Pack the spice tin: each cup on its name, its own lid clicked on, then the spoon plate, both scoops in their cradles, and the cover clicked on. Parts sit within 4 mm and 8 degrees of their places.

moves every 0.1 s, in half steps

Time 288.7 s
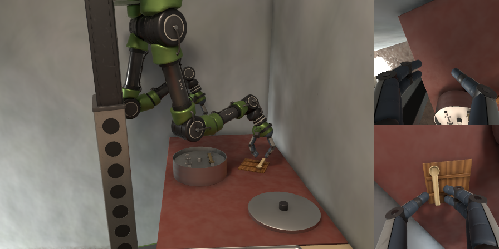C517 R581642587499600500410499544028t500477645i512522646m488522646e498590540 L506616655484598507593518467058t500538645i512463647m488463647e427589620

R500528500
hold
hold
hold
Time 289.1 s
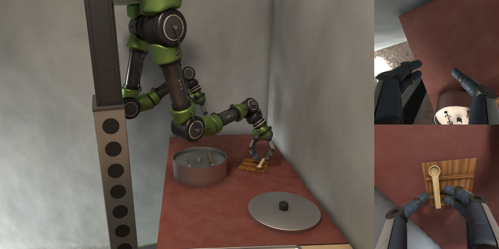C517 R581644587500600500410500544028t500477645i512522646m488522646e498590540 L506616655484598507593518467058t500538645i512463647m488463647e427589620

hold
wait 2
R499510498t500505500i500496500m500495500
R499524498
R499534498t500505500i500496500
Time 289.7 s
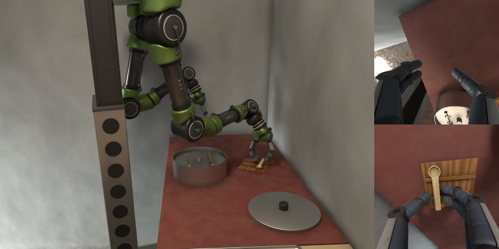C517 R581646587500600500410500544021t500481645i512519646m488518646e498590540 L506616655484598507593518467058t500538645i512463647m488463647e427589620

R499534498t500505500i500496500m500495500
R497524499t500505500i500496500m500495500
Rt500505500i500496500m500495500
Rt500505500i500496500m500495500
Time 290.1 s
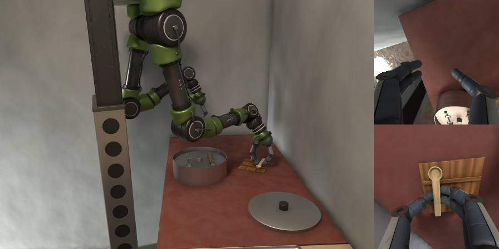C517 R581650587500600500410500544012t500485646i512515646m488514647e498590540 L506616655484598507593518467058t500538645i512463647m488463647e427589620

Rt500499500i500496500m500500499
Rt500503499i500498500m500498499
Rt500507497i500497498m500495498
Rt500510496i500495498m500493498
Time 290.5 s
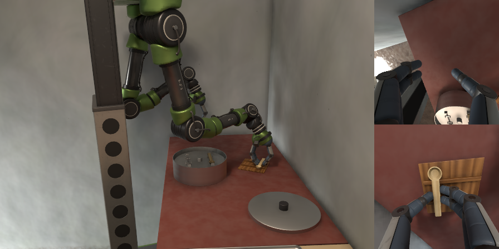C517 R580650587500600500410500544011t500486645i512514646m488513646e498590540 L506616655484598507593518467058t500538645i512463647m488463647e427589620

hold
Ri500494498
hold
R500492500m500493497
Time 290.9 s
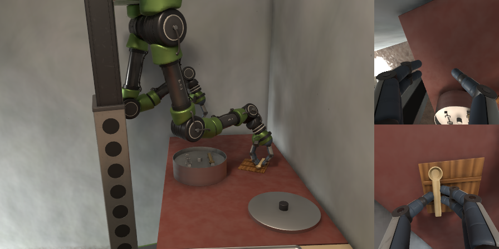C517 R580650587500600500410500544010t500487645i512514646m488513647e498590540 L506616655484598507593518467058t500538645i512463647m488463647e427589620

R500478500
R497450499
R492418498
R472396495500502500500
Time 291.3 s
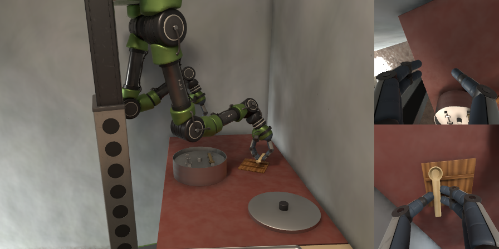C517 R580642587500600500410500544010t500487645i512514646m488513646e497590540 L506616655484598507593518467058t500538645i512463647m488463647e427589620

R442390491
R409408484500498500500
R379438480500494500500
R363468476500490500500
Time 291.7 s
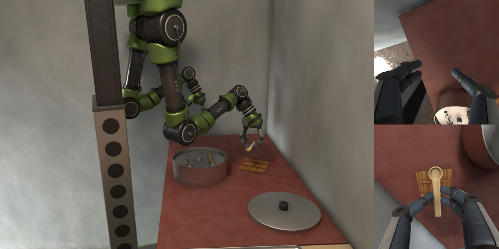C517 R566628585501600501410500543010t500487645i512514646m488513646e490592535 L506616655484598507593518467058t500538645i512463647m488463647e427589620

R353488474498488501500
R351498475498486501500
R349502476498482501500
R349504476499480503500
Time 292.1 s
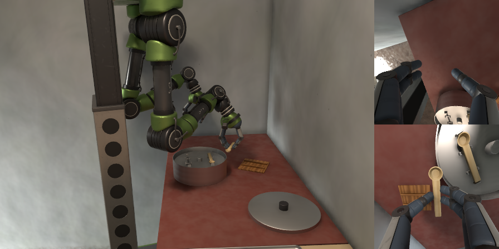C517 R542627581501600500406501535010t500487645i512514646m488513646e477593522 L506616655484598507593518467058t500538645i512463647m488463647e427589620

R348504475501476502500
R348504475501470502500
R348504475501464502500
R353504474499460503500
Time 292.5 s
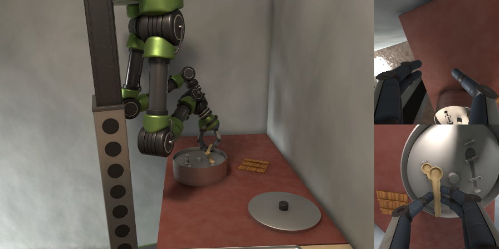C517 R518627577501600500402501519010t500487645i512514646m488513646e471590504 L506616654484598507593518467058t500538645i512463647m488463647e427589620

R360504475499456503500
R381504479499458503500t500507497i500493497m500493498
R409502484501466502500
R442502491501476502500
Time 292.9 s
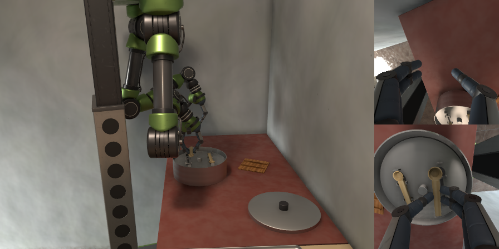C517 R499628574501600500400501498010t500487645i512514646m488513646e478585489 L506616654484598507593518467058t500538645i512463647m488463647e427589620

R469502494
R487502498
hold
hold
hold
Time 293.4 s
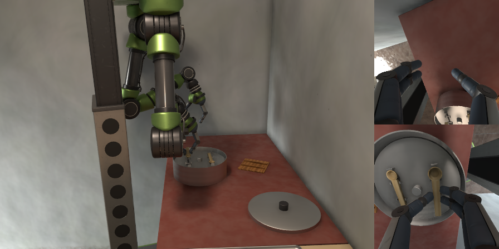C517 R497628574501600500400501494010t500487645i512514646m488513647e481584487 L506616654484598507593518467058t500538645i512463647m488463647e427589620

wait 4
R498500501
hold
hold
R501512502501498502500
R501524502502496503500
R501536502
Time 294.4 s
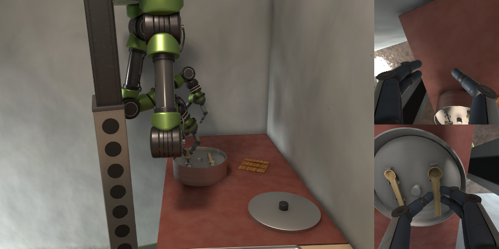C517 R497629574500600501400500493010t500487645i512514646m488513647e481584487 L506616654484598507593518467058t500538645i512463647m488463647e427589620

R501542502502496503500t500506498i500495498m500495498
R498540501t500502499i500498499m500498499
R500534500t500499500i500501500m500501500
Rt500498500i500502500m500502500
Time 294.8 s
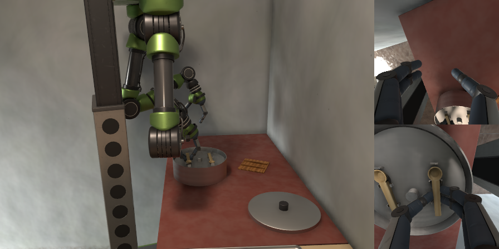C517 R497636574498600501400498491012t500486645i512514646m488514647e480584486 L506616654484598507593518467058t500538645i512463647m488463647e427589620

R500510500t500497500i500503500m500503500
hold
Rm500502500
Rt500497501
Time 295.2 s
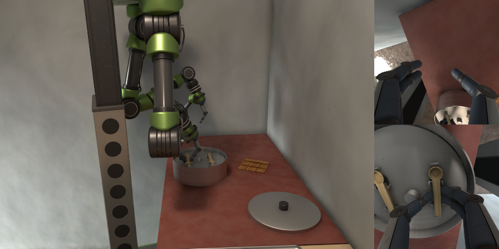C517 R497637574498600502400498491015t500485644i512517646m488516646e480584486 L506616654484598507593518467058t500538645i512463647m488463647e427589620

Rt500496501i500501500m500502500
R500496500t500487501i500510500m500511500
R502484499t500479501i500517500m500518500
R513464490500506500500t500478500i500512500m500513500
R532442480500516500500t500489500m500506500
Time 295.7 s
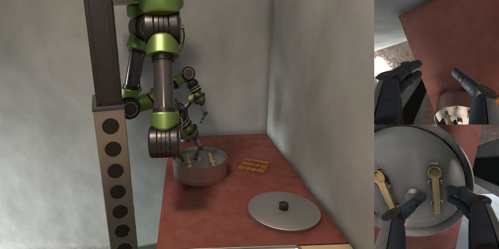C517 R498635574498600502400498492043t500470645i512530646m488530647e479584486 L506616654484598507593518467058t500538645i512463647m488463647e427589620

R562440463500532500500
R590454448500550500500t500498501
R608474435497560499500t500503500
R619490429497566499500t500504500
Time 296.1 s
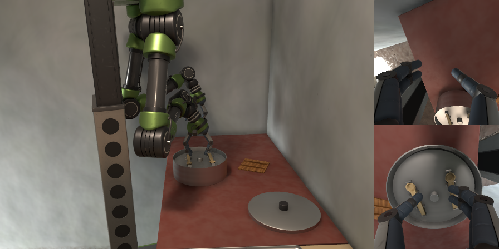C517 R510627567498600502401498514050t500464645i512531646m488531646e468584487 L506616654484598507593518467058t500538645i512463647m488463647e427589620

R622496427496564497500t500504500
R623500425498560497500
R622498423498556497500
R620500419498552497500
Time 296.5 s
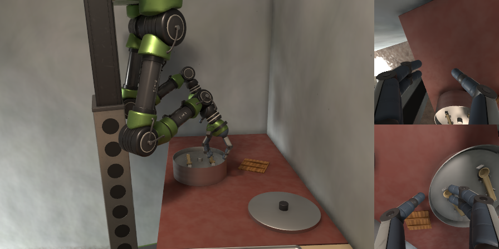C517 R530627555499600502412498547046t500468645i512531646m488531646e456586501 L506616654484598507593518467058t500538645i512463647m488463647e427589620

R617500414496548497500
R612500410496542497500
R606498402497540499500
R600498396497536499500
